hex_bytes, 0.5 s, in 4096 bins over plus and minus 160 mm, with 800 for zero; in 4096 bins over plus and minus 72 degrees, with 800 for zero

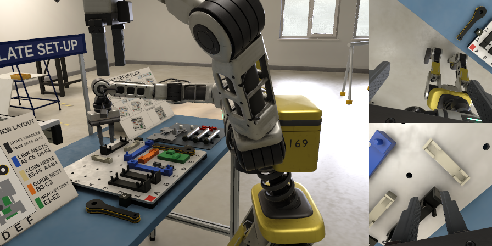R -316 456 1200, 0 100 0, -88 0 -48, 30. L -143 90 649, 0 100 0, 6 0 100, 110. Base. Camera 1403, -1 31 95, 100 4 0

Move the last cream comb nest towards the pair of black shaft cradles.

99A99A8D98028004A6BA3800800800800800800000800800800
